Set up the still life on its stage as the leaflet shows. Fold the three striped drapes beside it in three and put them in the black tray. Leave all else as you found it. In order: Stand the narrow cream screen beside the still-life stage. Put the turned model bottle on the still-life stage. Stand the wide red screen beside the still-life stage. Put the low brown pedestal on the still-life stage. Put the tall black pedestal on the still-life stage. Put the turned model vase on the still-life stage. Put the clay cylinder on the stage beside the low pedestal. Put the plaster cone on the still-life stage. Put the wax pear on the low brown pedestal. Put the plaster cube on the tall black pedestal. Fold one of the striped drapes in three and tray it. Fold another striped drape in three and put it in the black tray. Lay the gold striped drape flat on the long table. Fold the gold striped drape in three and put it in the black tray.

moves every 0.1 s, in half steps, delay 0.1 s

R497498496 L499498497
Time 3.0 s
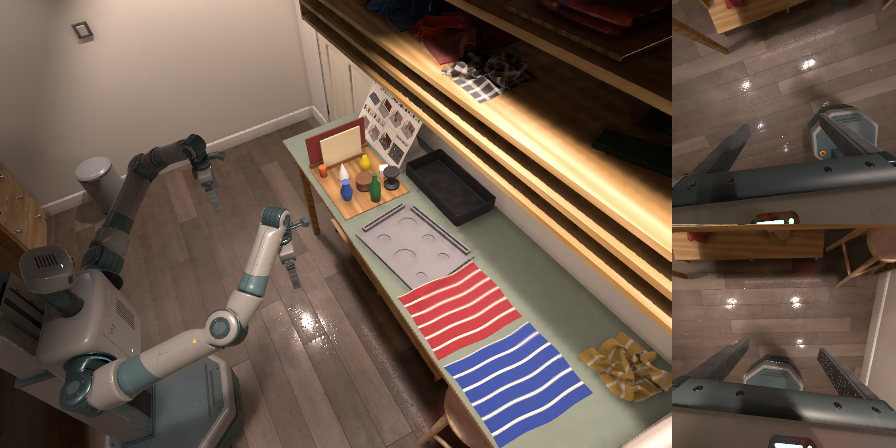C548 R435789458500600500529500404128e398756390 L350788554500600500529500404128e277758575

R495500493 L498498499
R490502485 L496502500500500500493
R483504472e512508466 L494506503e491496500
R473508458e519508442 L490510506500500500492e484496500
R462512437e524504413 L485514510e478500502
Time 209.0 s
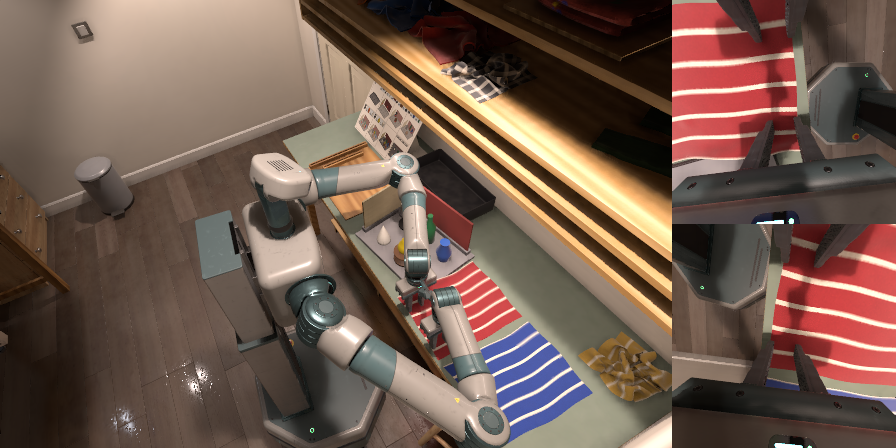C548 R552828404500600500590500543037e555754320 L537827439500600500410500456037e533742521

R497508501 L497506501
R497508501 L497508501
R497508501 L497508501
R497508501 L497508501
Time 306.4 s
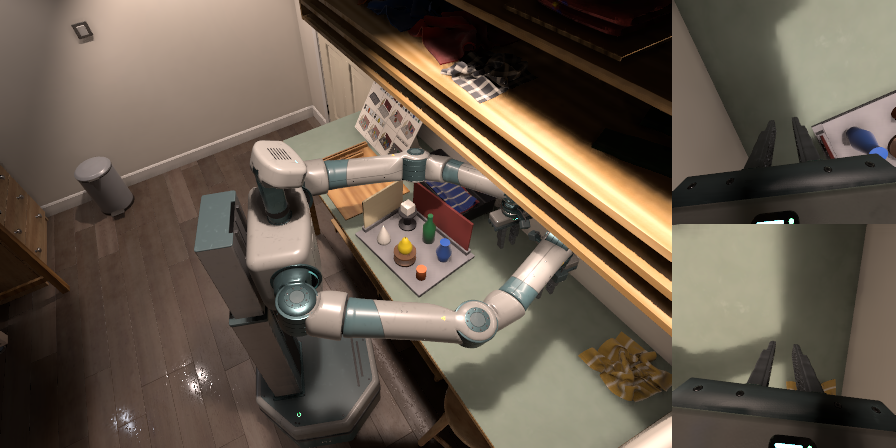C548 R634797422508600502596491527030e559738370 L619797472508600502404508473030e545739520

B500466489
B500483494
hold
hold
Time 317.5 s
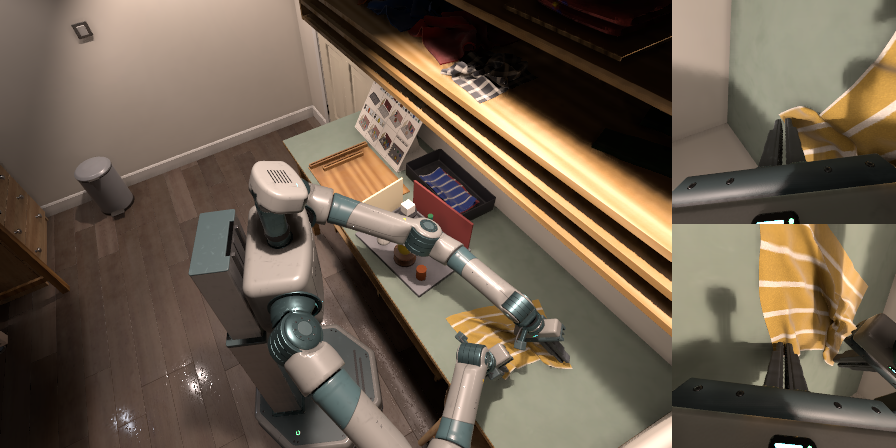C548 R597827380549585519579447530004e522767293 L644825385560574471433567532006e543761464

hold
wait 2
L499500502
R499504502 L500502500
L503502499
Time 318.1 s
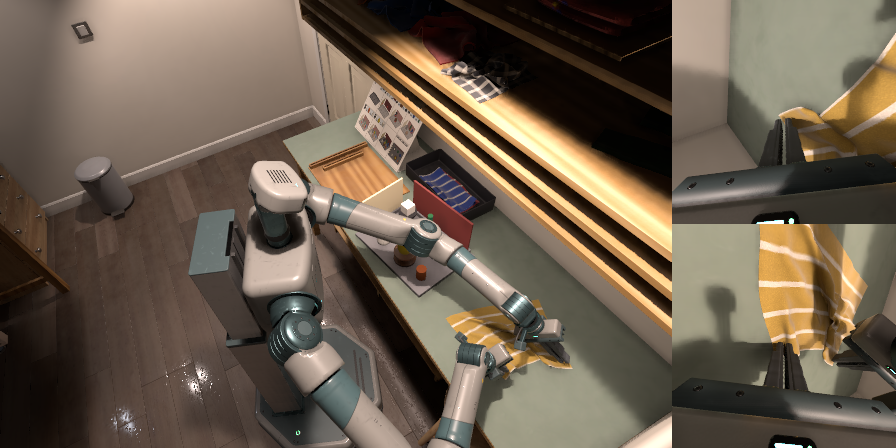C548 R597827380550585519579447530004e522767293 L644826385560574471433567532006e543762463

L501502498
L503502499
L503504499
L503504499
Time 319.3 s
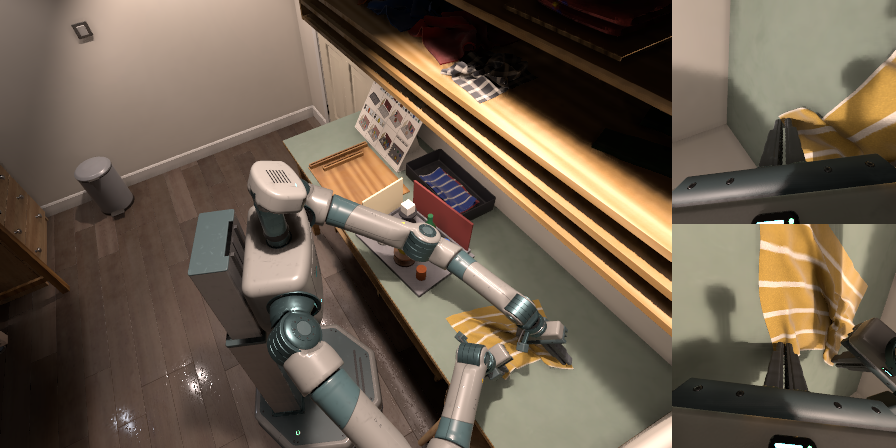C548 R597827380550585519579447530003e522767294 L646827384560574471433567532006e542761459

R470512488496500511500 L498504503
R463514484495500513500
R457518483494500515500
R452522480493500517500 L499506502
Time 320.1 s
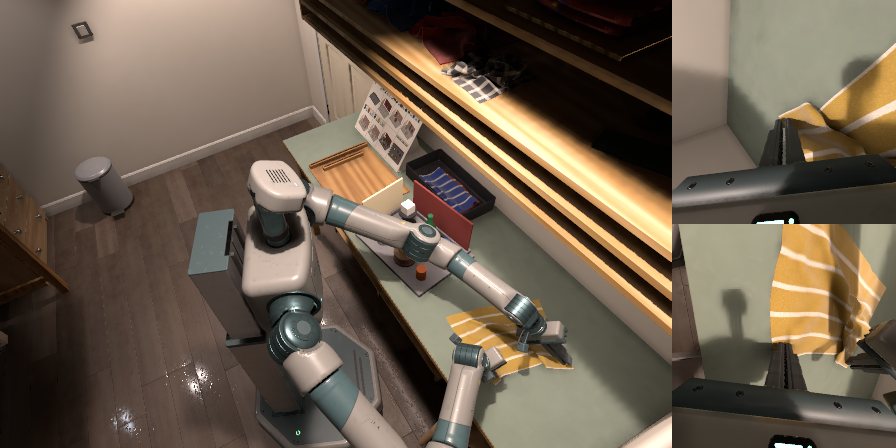C548 R588828376541590516584456532002e520765291 L646827384560574471433567532006e542761458

R441530474490500522500
R439530475490500522500
R440530476492502523500
R444530478492502523500
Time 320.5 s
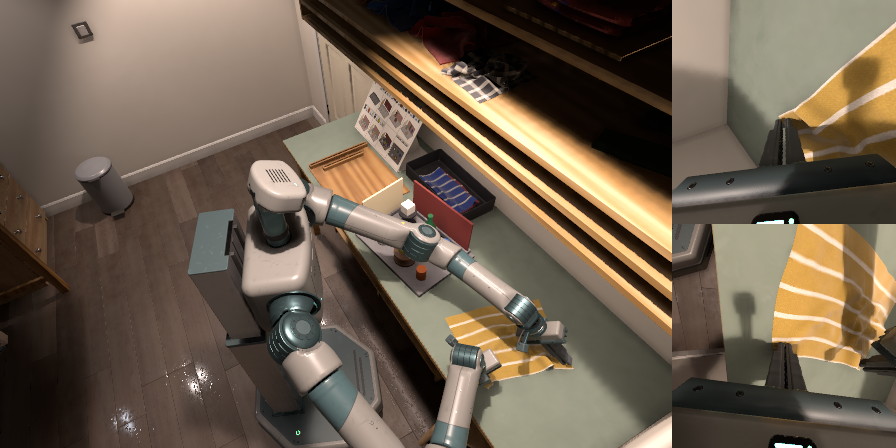C548 R582828373534593513587464533001e519763289 L646827384560574471433567532006e542761458

R450528479
R457526483493500517500
R467526486
hold
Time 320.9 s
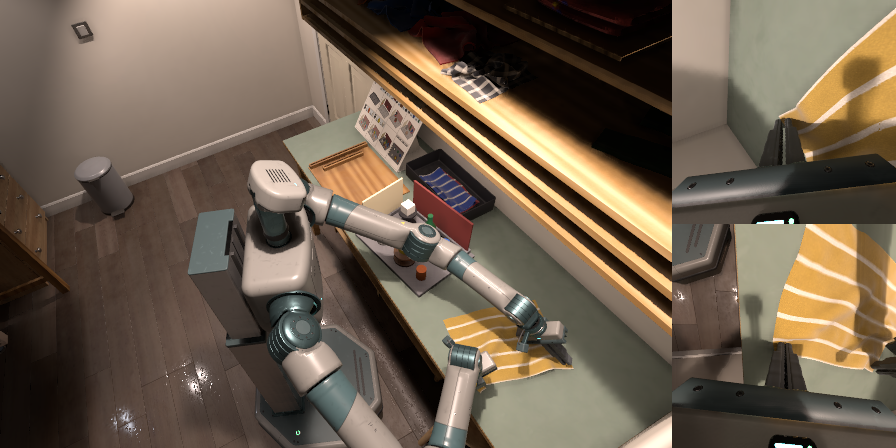C548 R576828371528595511589470534001e518762288 L646827384560574471433567532006e542761458

hold
hold
hold
hold
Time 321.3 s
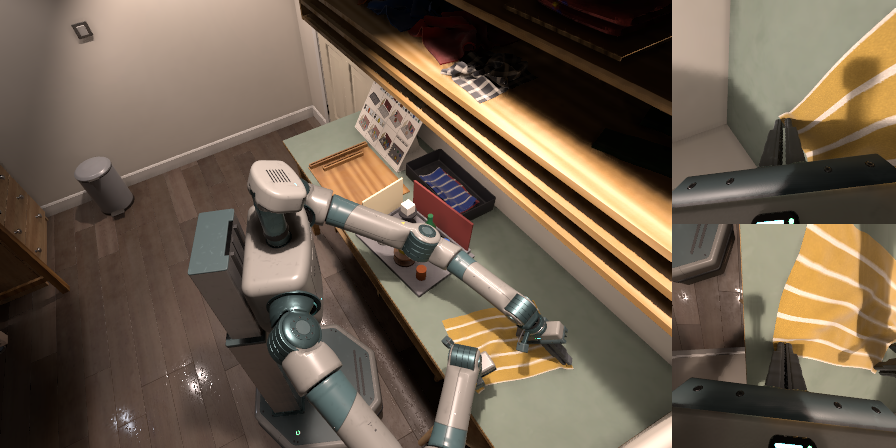C548 R576828370527596511589471534001e518762288 L646827384560574471433567532006e542761458

R485524494497500505500
R483522493499500502500
R483518493500502496500
R484516491503502490500
R483514490505502487500
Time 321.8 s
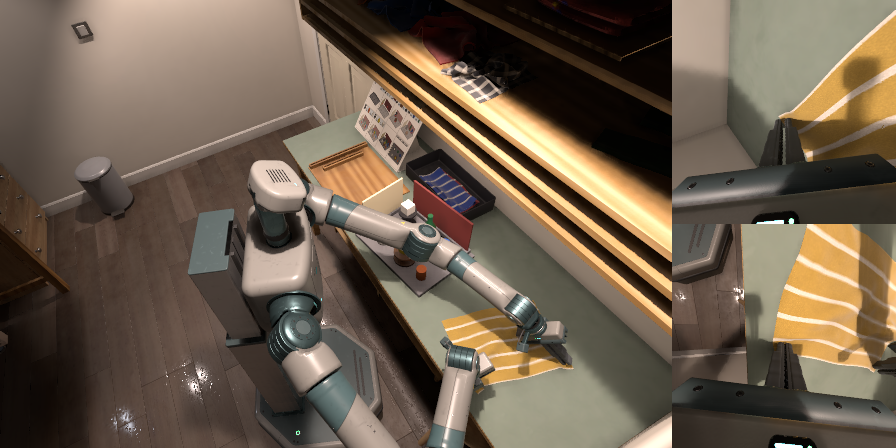C548 R575828370530595511589468533002e517762287 L646827384560574471433567532006e542761458

R480512486505502487500
R477512485506500485500
R477512485504500484500
R478512486504500489500
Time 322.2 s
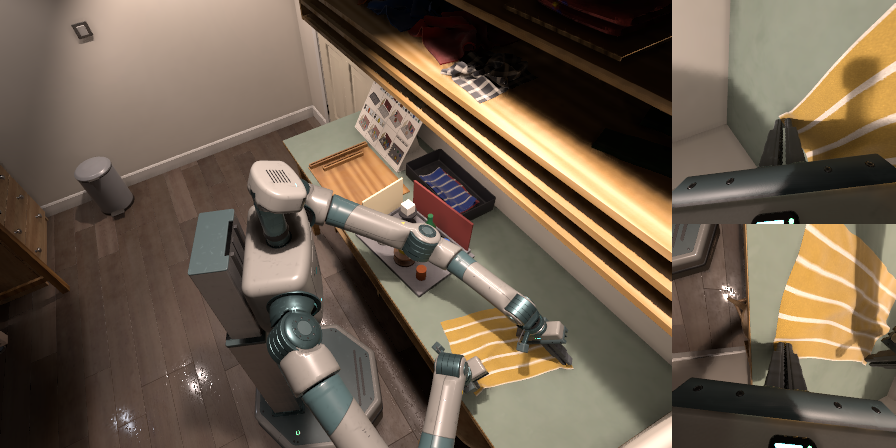C548 R573828369539591515585458531002e511762283 L646827384560574471433567532006e542761458

R482510487502500492500 L498504503
R484506491 L495498504
R490496494 L492486509501498503500
R496482495497500505500 L486468517503496506500
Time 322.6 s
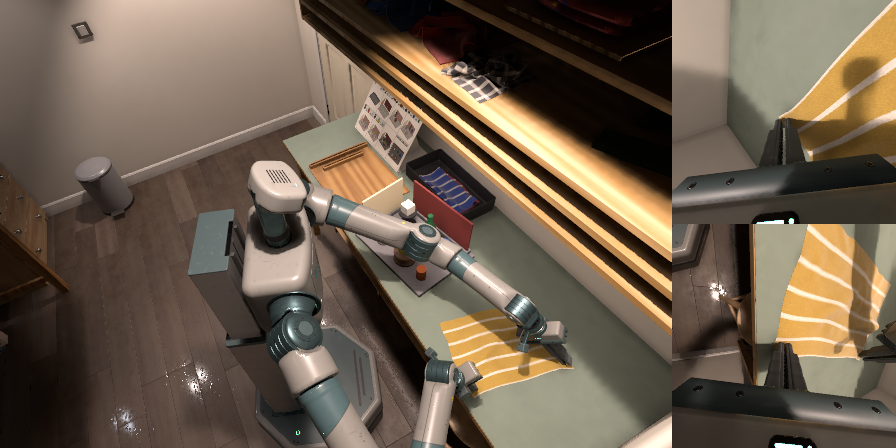C548 R572828367544588517582452531002e506762279 L646827384560574471433567532006e542761459

R505466498495502509507 L479452525503492511505
R522450506495502513500 L469444538505486516500
R540448511493504517505 L463450553506482522504
R557456514494506519500 L458464562508478527500
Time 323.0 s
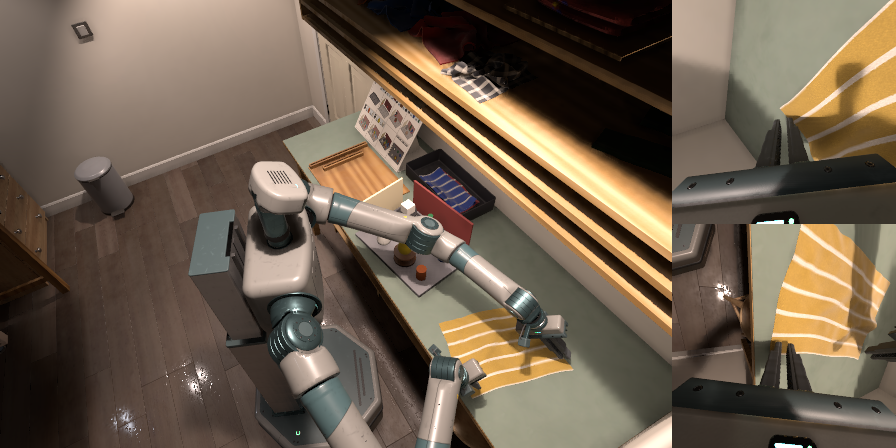C548 R573823367540590515585457531015e508760280 L643820387557578475428562530015e544759464

R566468517493506521506 L457476565508476530505
R573476518493506521500 L456484567507476532500
R574480519493506521505 L456488567507474532505
R574484519491508520500 L456488567507474532500
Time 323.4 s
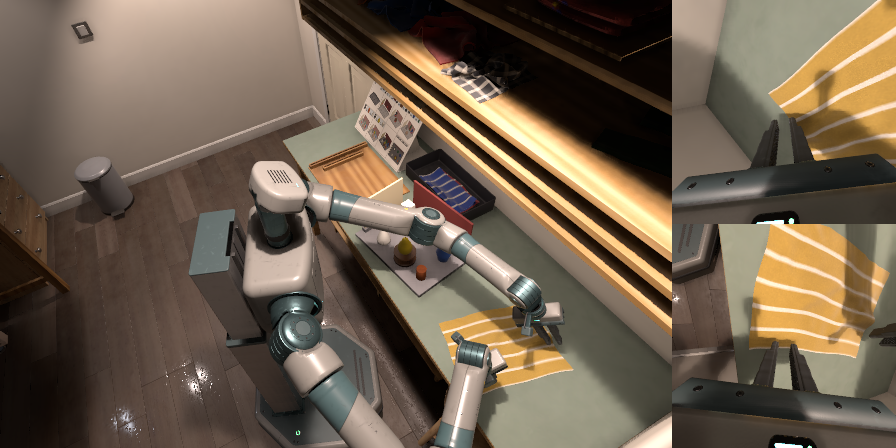C548 R584818369530595511590468530026e519758287 L637817397547587485416549522025e546754469

R576486520491508520504 L454488566507474532504
R576494520492508518500 L453490568507476532500
R575500522494508519504 L453492568506476531504
R575506522495508518500 L450496568504474530500e506484517
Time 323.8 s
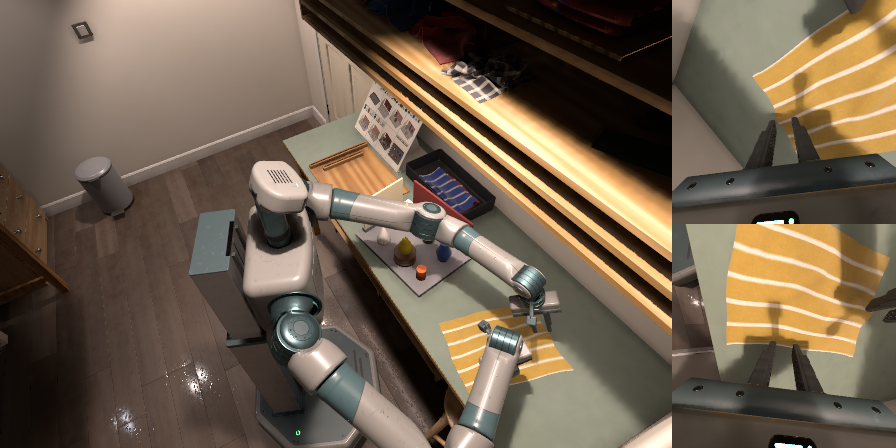C548 R596817372519598506594480527034e531757298 L630815407533594494407534512033e547751472

R577510523495508518504 L447500566502474529504
R577510523495508518500 L444506567502472529500
R574512523495506518503 L441512568499472530504
R574518523494506515500 L439518567499472530500
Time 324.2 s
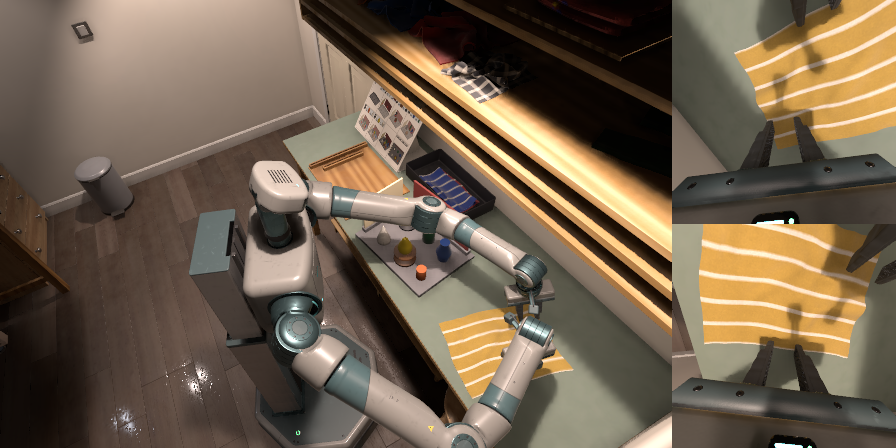C548 R608818375509600503597491523041e541756311 L623816418519598499402519498041e548750477

R568526522494506515500 L442522566498474529500
R555536517496506511500 L449534554498478524500
R539542513498504508500 L459546544498482520500
R521540507498502503500 L471546527499488513500
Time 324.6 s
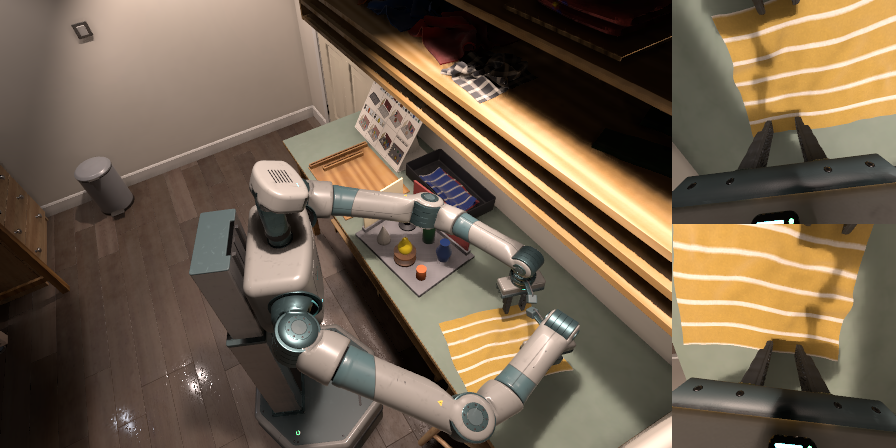C548 R619823378499600500598500520041e549755326 L615820427505600500401505485041e548753484

R510532503 L482538515
R503520502 L489524508
R500508500498500499500 L495512504
hold
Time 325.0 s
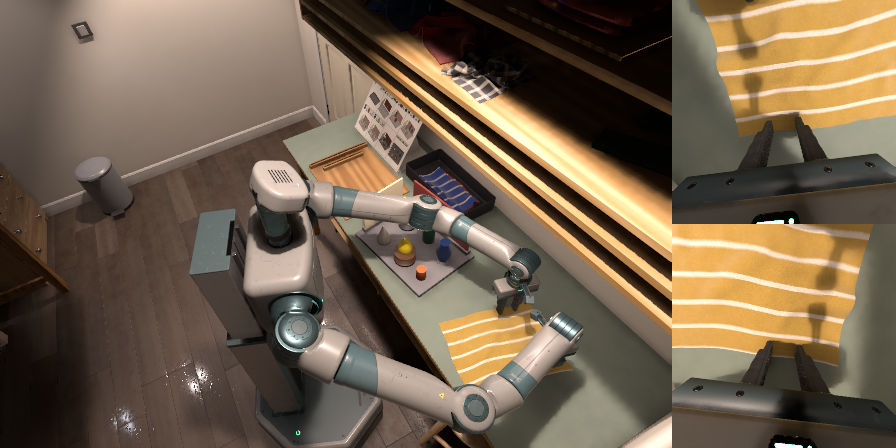C548 R621828378498600500598502520041e550757332 L612826429500600500402500481041e547757486

hold
hold
L494498499
L488500498500498500500
R498498503501500498500 L484502496
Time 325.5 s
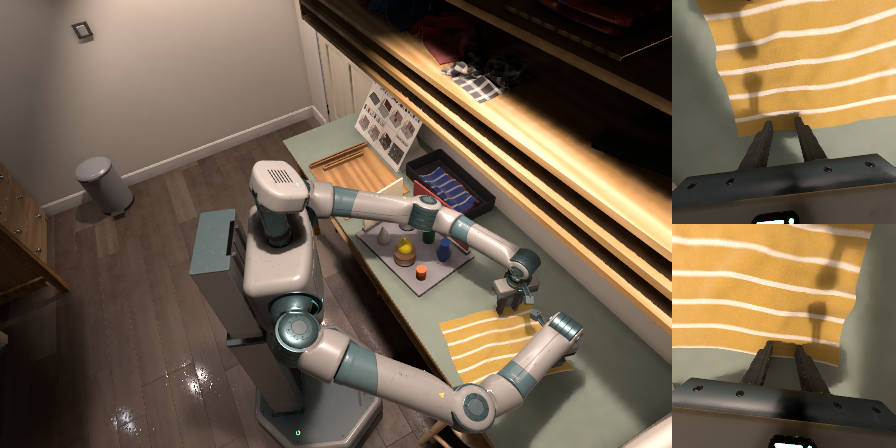C548 R621828378498600499598502520041e550757332 L612826430500600500402500481041e547757486

L481502496
L481502494
R497496501501500498500 L481502496499500502500
hold
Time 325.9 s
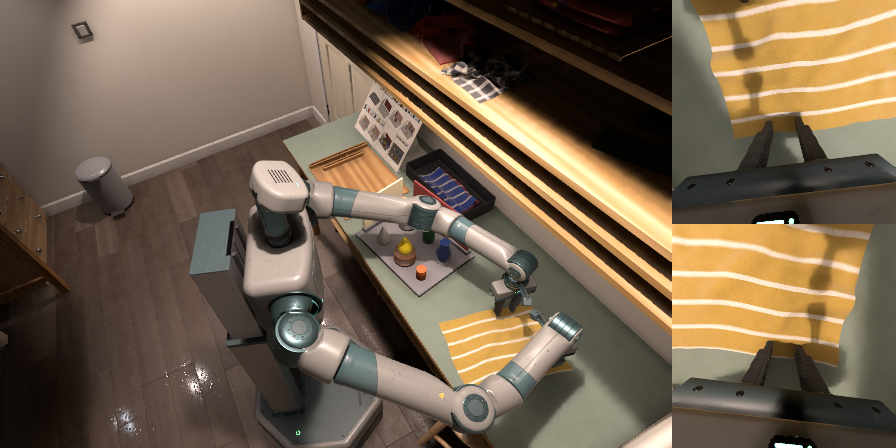C548 R621828379499600500598501520041e550758332 L610827429500600500402500480041e547759487

L491500500
hold
hold
hold
hold
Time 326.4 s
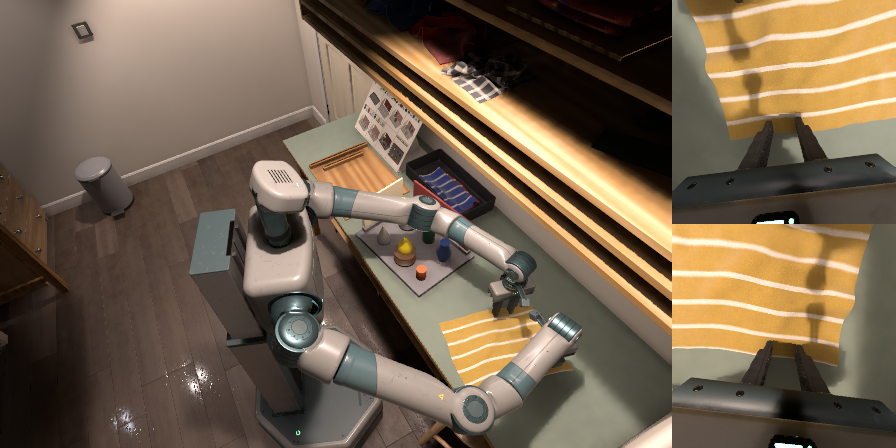C548 R621828378499600500598501520041e550758331 L608827428499600500402499480041e546759487

R497502501 L499502502
R497506501 L499506502
R497512501 L497510501
R499514502 L497510501
R498514503 L497510501
R497518501 L499510502
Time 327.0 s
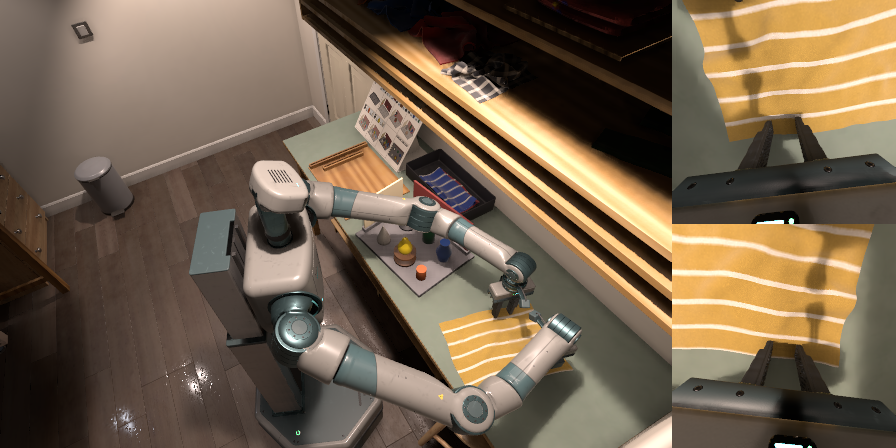C548 R621829378500600500598500520041e550758331 L608829428499600500402499480041e546760487

L499512502
R497514501 L499514502
hold
R497512501500500500500
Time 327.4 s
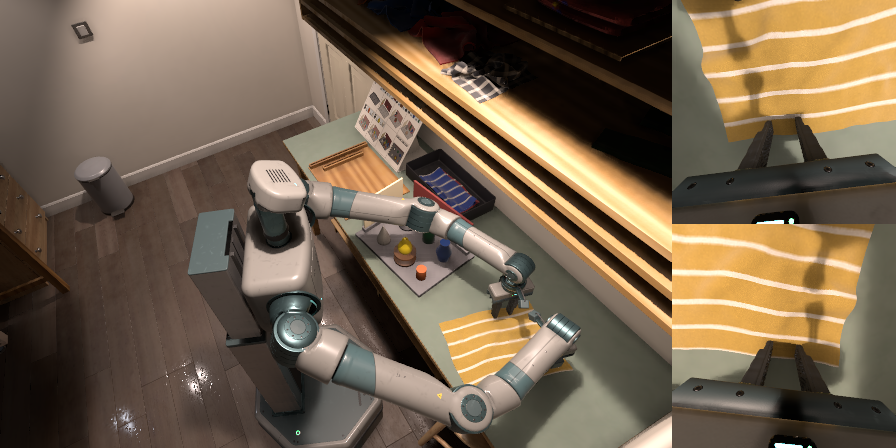C548 R621829378500600500598500520041e550758332 L608829428500600500402500480041e546760486

L499510502
R496512503500500500496 L499510502500500500495
L499508502
R499510502
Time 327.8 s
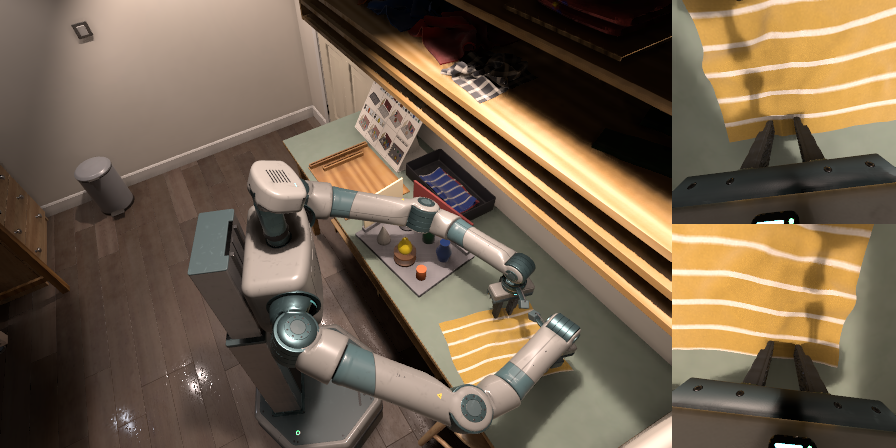C548 R621829378500600500598500520037e550758332 L608829428500600500402500480037e546760486

hold
R499510502500500500495 L499506502500500500496
hold
R497510501500500500496 L499506502500500500496
L498508503
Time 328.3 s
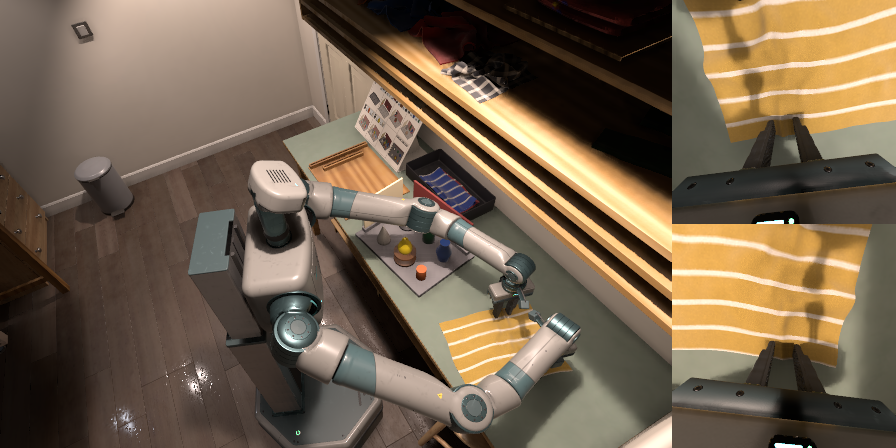C548 R621829378500600500598500520033e550758332 L608829428500600500402500480033e546760486

R497510501500500500495 L496508503499500502495
hold
R497510501500500500496 L498506503500500500496
L496508503500500500500
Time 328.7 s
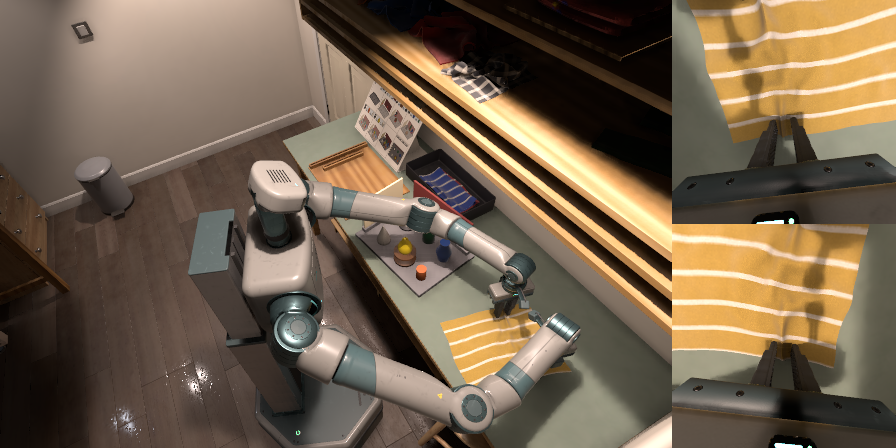C548 R621829379500600500598500520025e550758332 L608829428500600500402500480025e546760486

R497510501500500500495 L496508503500500500496
hold
R497510501500500500496 L499508502499500502496
hold
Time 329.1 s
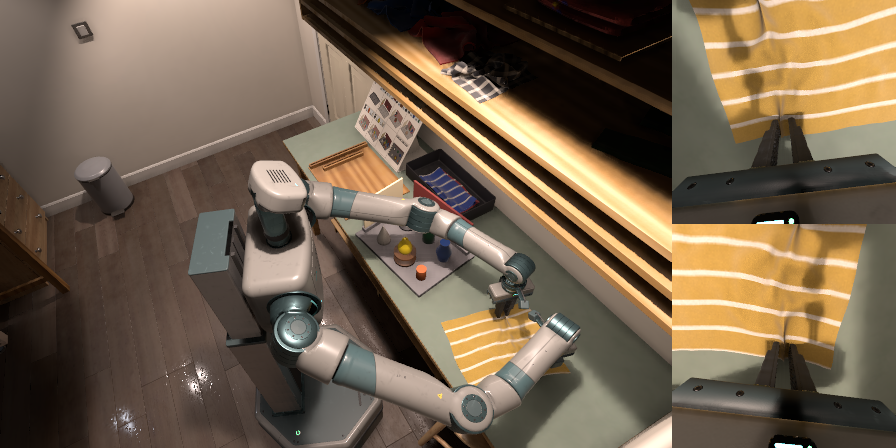C548 R621829379500600500598500520018e550758332 L608829428500600500402500480018e546760486

R497510501500500500495 L499508502500500500495
hold
R497510501500500500497 L496508503500500500497
hold
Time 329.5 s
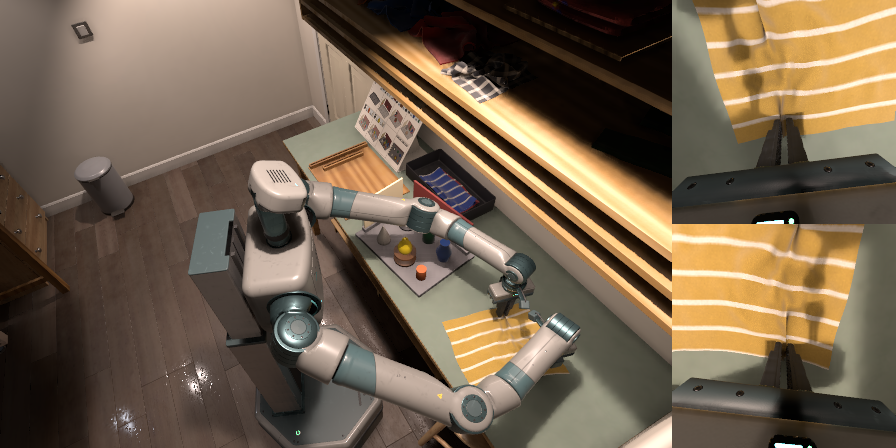C548 R621829379500600500598500520009e550758332 L608829428500600500402500480010e546760486

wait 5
L496510503
hold
L496508503
hold
hold
R497512501
hold
R497510501
hold
L496510503
hold
L496508503
R497510501500500500495
hold
hold
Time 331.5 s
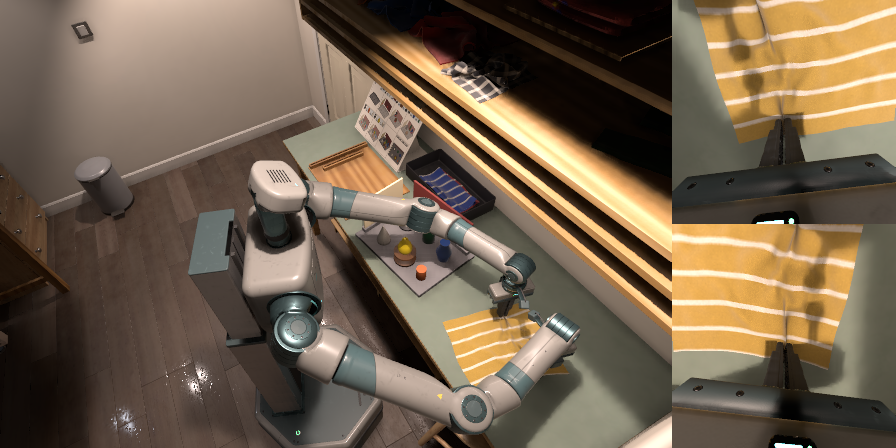C548 R621829379500600500598500520002e550758332 L609829428500600500402500480005e546760486

hold
hold
hold
hold
hold
L496510503
hold
L496508503
hold
hold
hold
hold
hold
hold
L496510503
hold
L496508503
hold
hold
hold
hold
L496510503
hold
L496508503
hold
hold
hold
L496510503
hold
L496508503
hold
hold
L496510503
hold
L496508503
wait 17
L499500502500500500500
hold
L499500502500500500495
hold
hold
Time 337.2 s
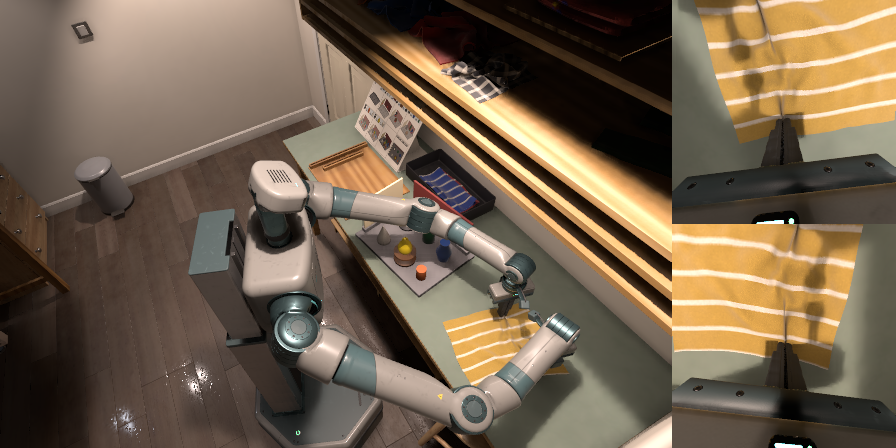C548 R621829379500600500598500520002e550758331 L609829428500600500402500480002e546760486

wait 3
L499498502500500500514
L499498502500500500510
hold
hold
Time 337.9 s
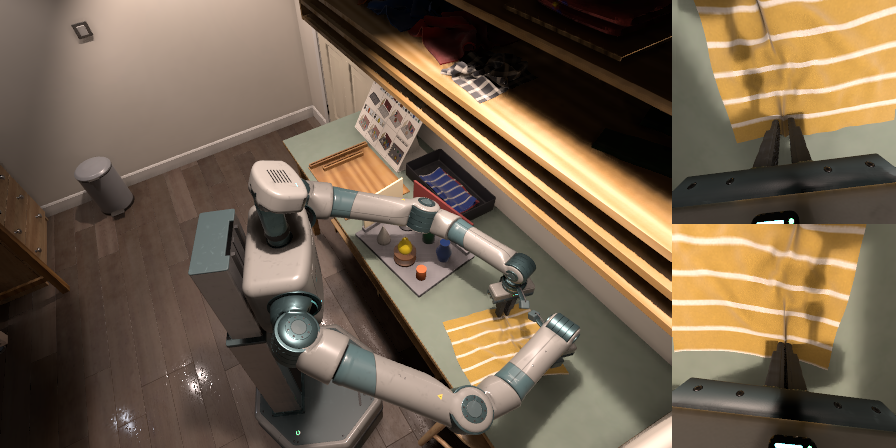C548 R621829379500600500598500520002e550758331 L609829428500600500402500480012e546760486

hold
hold
L497500501500500500494
L497500501500500500494
L497500501500500500495
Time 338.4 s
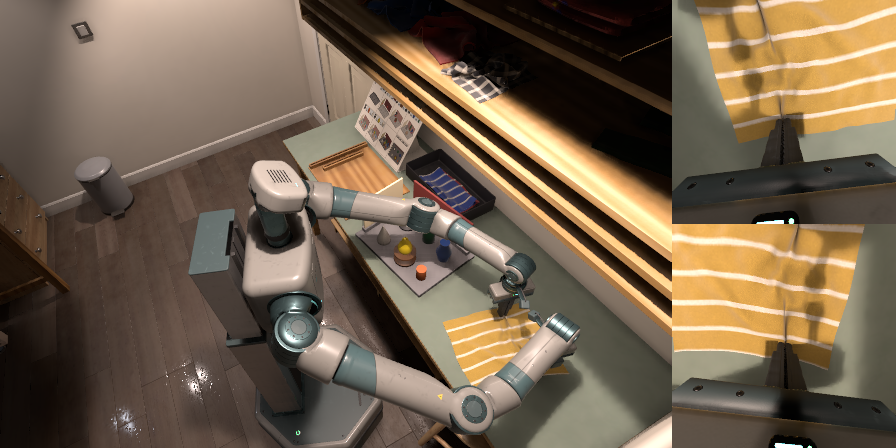C548 R621829379500600500598500520002e550758331 L609829428500600500402500480002e546760486

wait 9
L499500502
hold
L499502502
hold
hold
R500504500 L499500502
R500496500501500498500 L498496503499500497500
R502482501500500496500 L500482504500500496500
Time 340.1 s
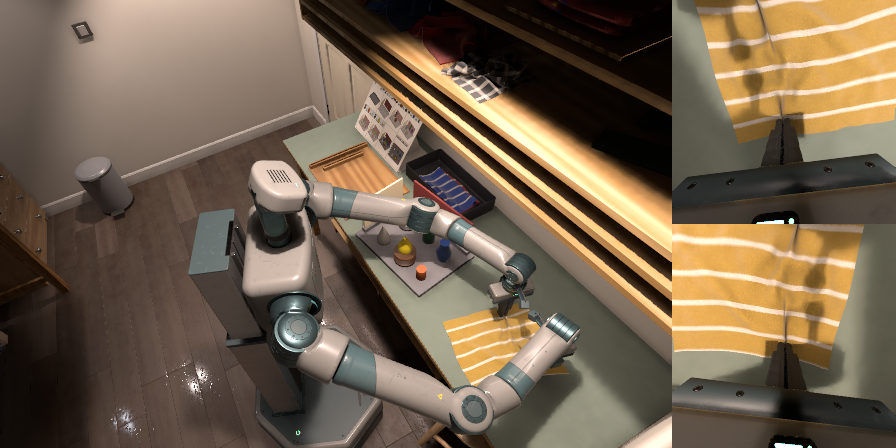C548 R621829379500600500598500520002e550758331 L609829428500600500402500480002e546760486

R503464504502500492500 L502466505499500493500
R503442506502500488500 L503442506501500489500
R505426507503500486500 L506428510502498485500
R509416512504500481500 L508418514504498481500
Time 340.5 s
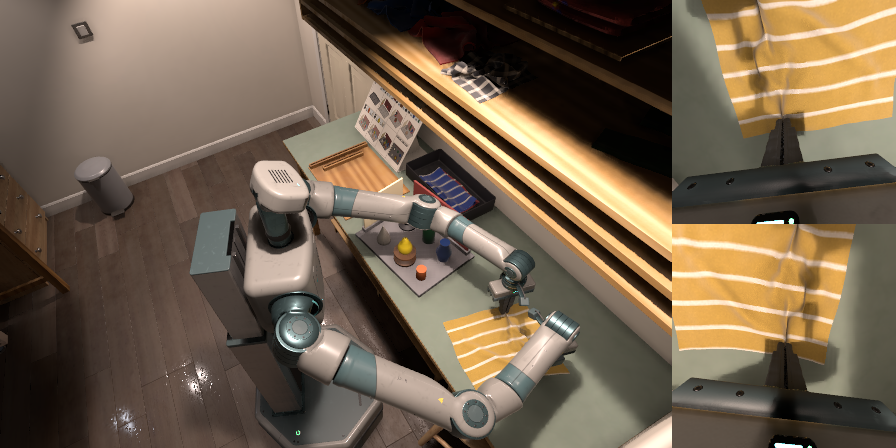C548 R622824379505600501598495520002e549757329 L610824429504600501402504480002e546759489

R514412515506500478500 L514414517506498478500
R520410518506500473500 L519410520506500473500
R522410522507498472500 L522410522507500472500
R524412523508498470500 L523412524506500469500
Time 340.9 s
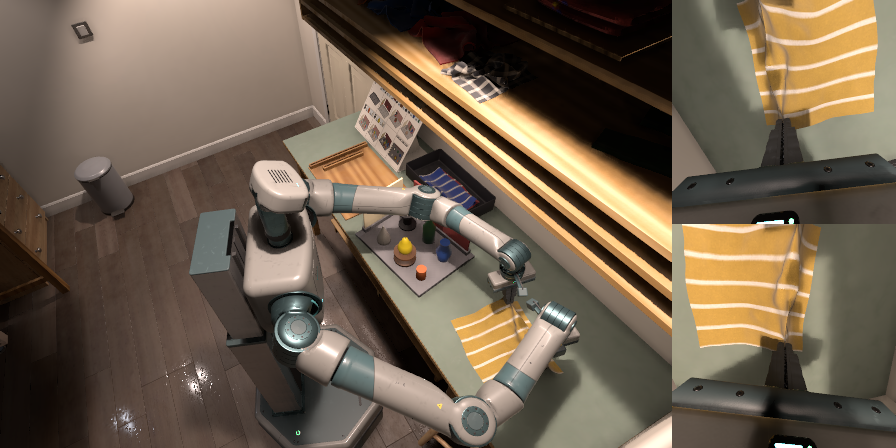C548 R625811381517599503597483520002e549753324 L612811431516599503403517480002e547754494

R524416523508498470500 L526416526506498469500
R526420524506500469500 L526422526506498469500e503462531
R527422525506500469500 L528424527506498469500
R529424526507500467500 L528426527506500469500
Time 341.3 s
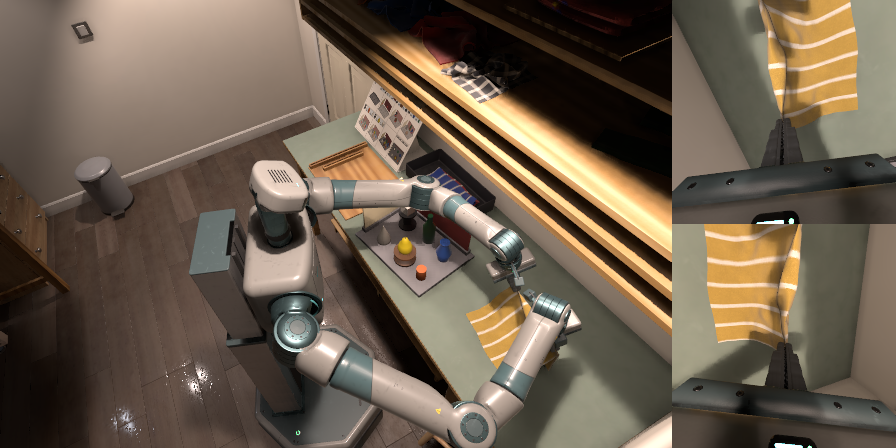C548 R629798384532594507592467519002e548750320 L616798435533594507408533480002e548749500

R528426527507498467500 L527426529507500467500
R529428526507498467500e499484490 L529428530509500468500
R529428526507498467500 L530428528509498468500
R529430526507500467500 L531428531509498468500
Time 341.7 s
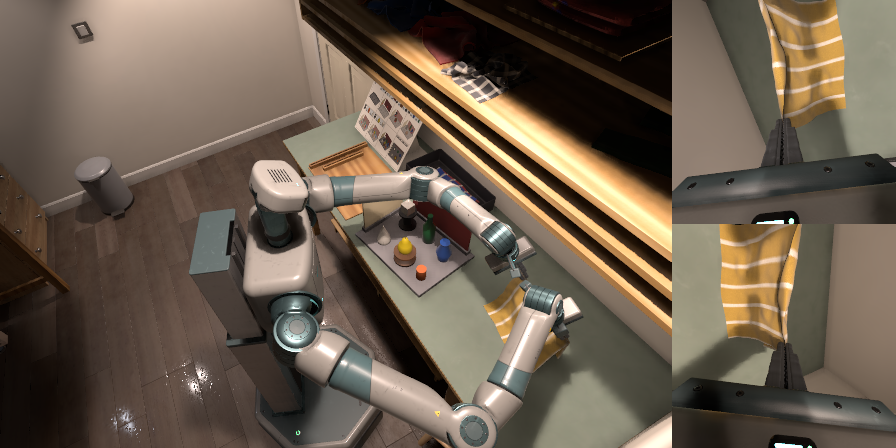C548 R634787388548587510585451518002e547747318 L621787439548587510415549482002e548743505

R529430526509500468500 L530430528507498467500
R530430528507500467500 L531432531507500467500
R530430528507498467500 L531432531507500467500
R532432529507498467500 L531434531507500467500
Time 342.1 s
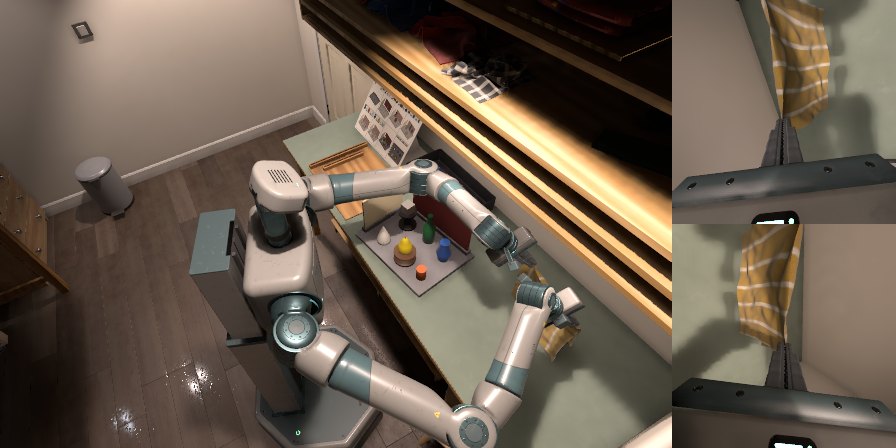C548 R639776392562577514576437516002e547745317 L626776443562577514425564483002e548739509

R532432529507498467500 L532432529507498467500
R531434527509500468500 L532434529506498469500
R528436527508500470500 L531436531508498470500
R526442524506500473500 L526444526506500473500
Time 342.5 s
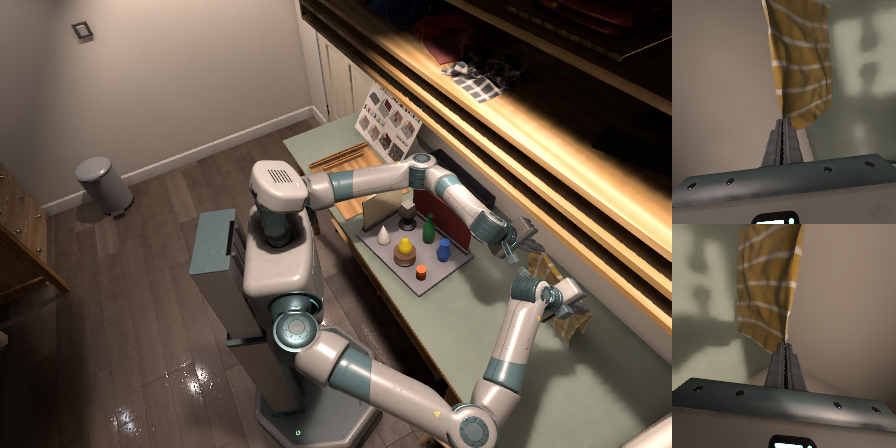C548 R644766396574565517564424514002e547745318 L632766448574565517437576485002e547736513

R522452522504500477500 L521452523506500478500e498486512
R518462517504500481500 L517462519503500483500e498484512
R512472511503500486500 L513472514502500488500e499490506
L507482508
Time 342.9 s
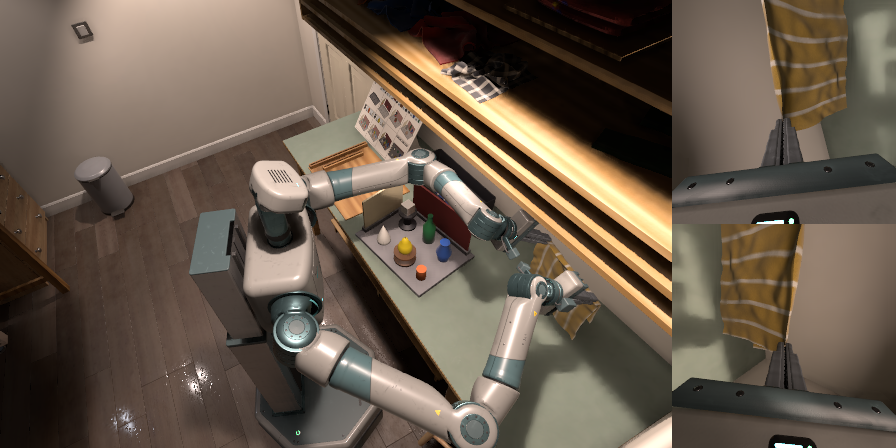C548 R648759399581556518554417512002e548746319 L636759451581555518446583487002e547733516

hold
R499496502
hold
hold
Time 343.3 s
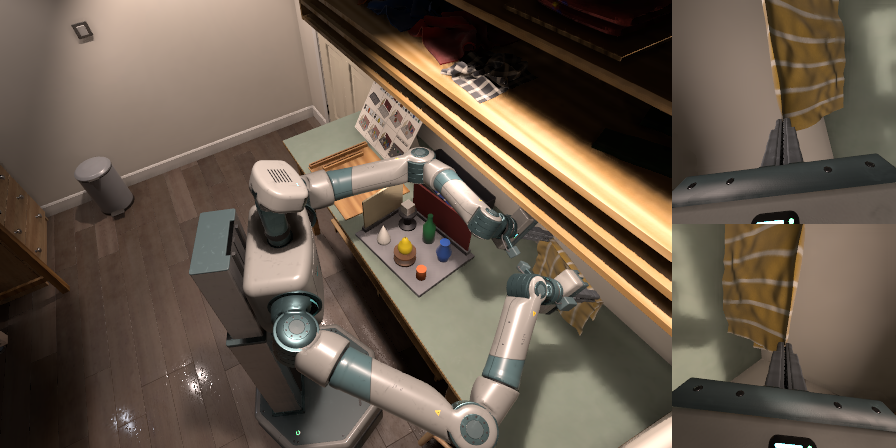C548 R648758399582553519552415512002e548746319 L636758452582554519448584488002e546733516

hold
hold
hold
hold
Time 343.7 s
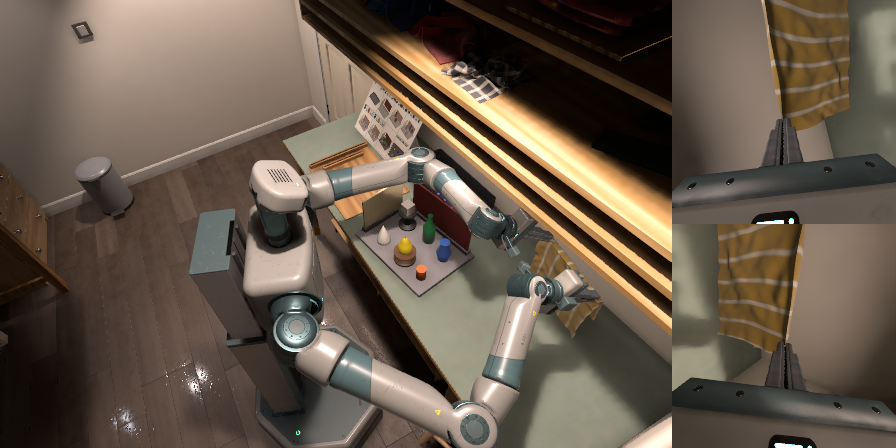C548 R649758400582553519552415512002e548746319 L636758452582554519448584488002e546733516

hold
hold
hold
hold
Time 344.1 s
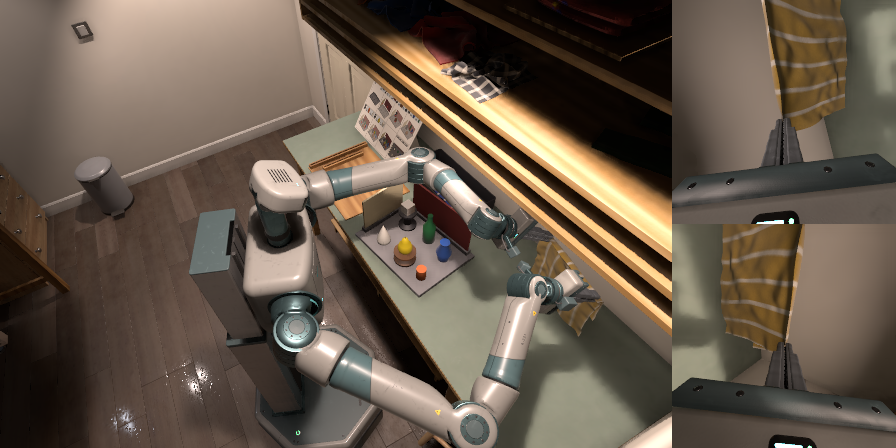C548 R649758400582553519552415512002e548746319 L636758452582554519448584488002e546733516

B499505502
B498514504
B496524507
B494533510
